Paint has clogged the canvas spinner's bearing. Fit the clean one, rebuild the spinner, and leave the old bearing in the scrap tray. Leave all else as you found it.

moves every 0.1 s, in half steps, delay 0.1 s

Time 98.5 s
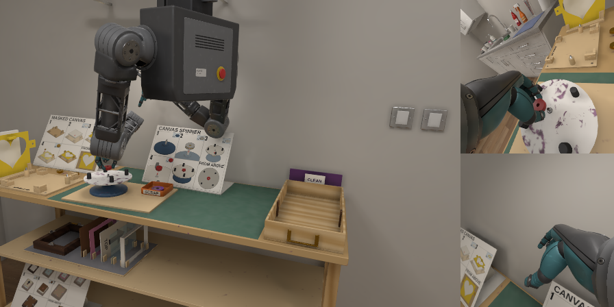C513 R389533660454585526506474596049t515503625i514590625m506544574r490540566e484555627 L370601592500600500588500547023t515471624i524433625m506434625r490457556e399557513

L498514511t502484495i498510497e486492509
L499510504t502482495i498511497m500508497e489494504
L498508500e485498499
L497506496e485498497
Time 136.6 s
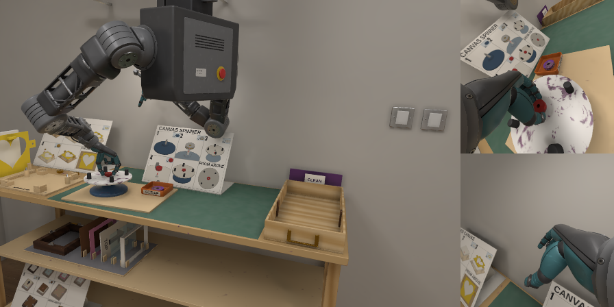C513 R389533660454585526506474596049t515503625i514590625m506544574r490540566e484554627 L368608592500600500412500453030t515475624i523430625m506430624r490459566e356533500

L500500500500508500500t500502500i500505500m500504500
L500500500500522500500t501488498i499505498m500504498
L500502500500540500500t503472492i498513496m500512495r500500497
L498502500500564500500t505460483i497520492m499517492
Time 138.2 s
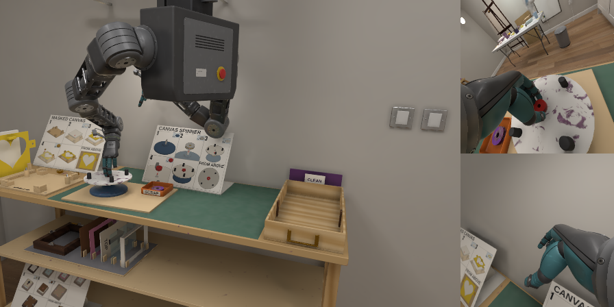C513 R389533660454585526506474596049t515503625i514590625m506544574r490540566e484555627 L369608593500600500479500598023t515473624i524434625m506437624r490457556e368522539

L496500499
Lt496489497i499508498
L496500501500502500500t499496500i500502500m500501500
Lt500501500i500499500m500499500
Lt500503500i500497500m500496500
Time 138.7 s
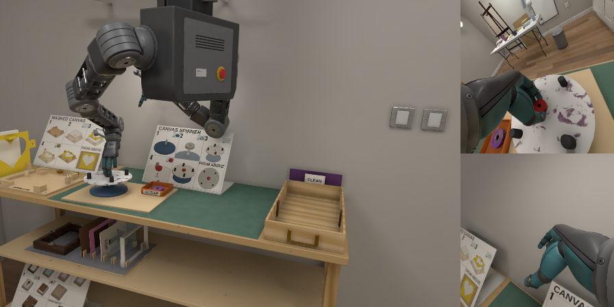C513 R389533660454585526506474596049t515503625i514590625m506544574r490540566e484555627 L369608593501600499481501598024t516474624i524433626m506437624r490457556e369522540

L496496499502500502500t499505500i500495500m500494500
L496480499t499517500i500483500m500480501r500502504
L498462500502496500500t499520500i500480500m500473500r500503506
L499448496508488498500t500516500m500481500r500503507
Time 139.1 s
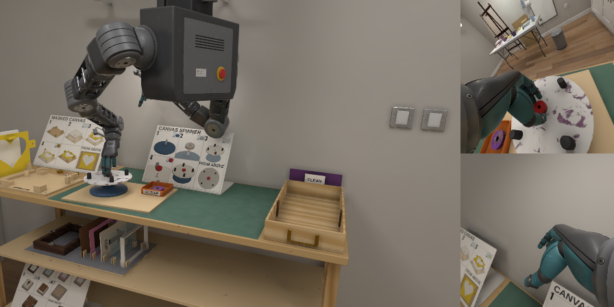C513 R389533660454585526506474596049t515503625i514590625m506544574r490540566e484555627 L368606592500600500481500598038t515480624i524426626m506429625r490458556e367521538

L496442491512480498500t500507500m500492500r500501506
L491448486516472499500
L491460486518468496500r500499503
L491466484520466496500
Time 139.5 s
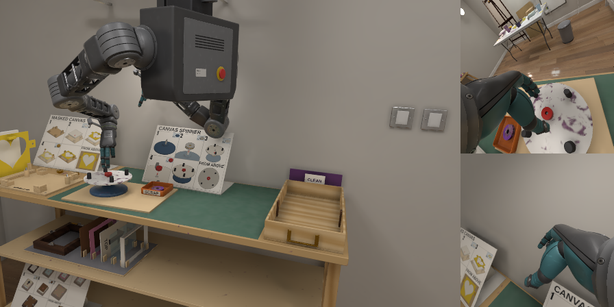C513 R389533660454585526506474596049t515503625i514590625m506544574r490540566e484555627 L367595591500600508468492594070t515496624i524411626m506410625r490460564e357518529

L491466484520466496500e462492434
L493466485520466496500
L493466485518468496500
L493470487516472497500
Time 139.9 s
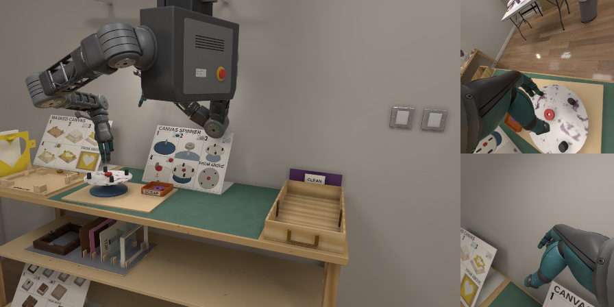C513 R389533660454585526506474596049t515503625i514590625m506544574r490540566e484555627 L365586588498597524443479579070t515496624i524411626m506410625r490460566e348516511

L494474489514476497500
L496480491512482498500
L496486493508486498500
L497492496504492499500
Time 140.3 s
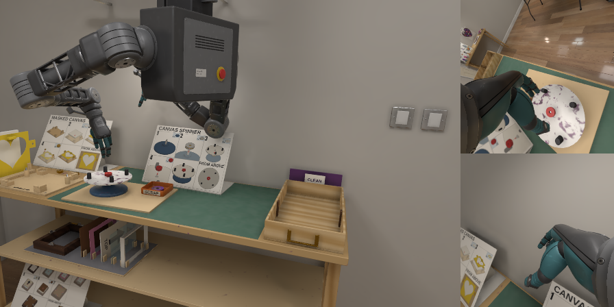C513 R389533660454585526506474596049t515503625i514590625m506544574r490540566e484555627 L364581586495595532431474568070t515496624i524411626m506410625r490460566e346516503

hold
hold
hold
hold
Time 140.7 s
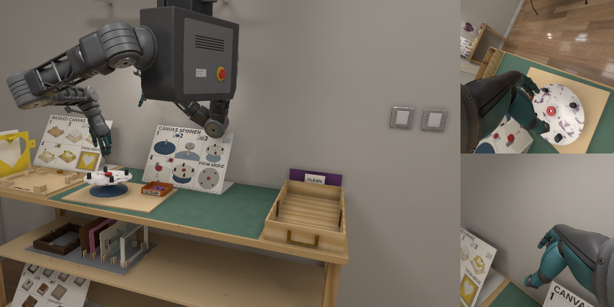C513 R389533660454585526506474596049t515503625i514590625m506544574r490540566e483555627 L364580586494594533429473565070t515496624i524411626m506410625r490460566e345516501

hold
hold
hold
hold
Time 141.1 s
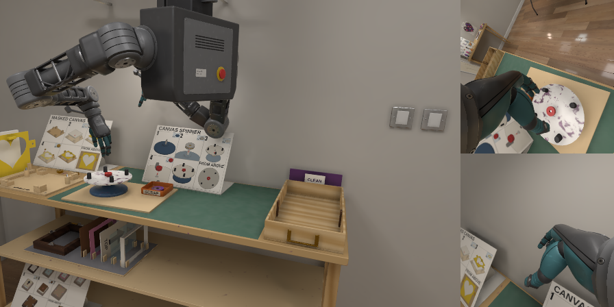C513 R389533660454585526506474596049t515503625i514590625m506544574r490540566e483555627 L364580586494594533429473565070t515496624i524411626m506410625r490460566e345516501

hold
hold
hold
hold
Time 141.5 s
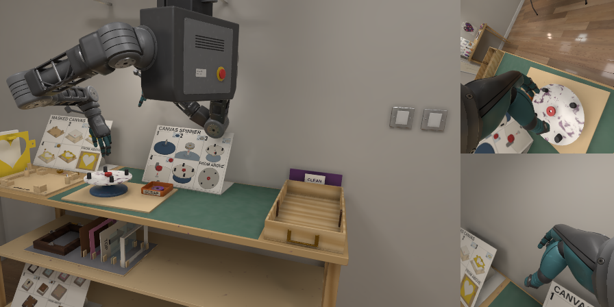C513 R389533660454585526506474596049t515503625i514590625m506544574r490540566e483555627 L364580586494594533429473565070t515496624i524411626m506410625r490460566e345516501

done
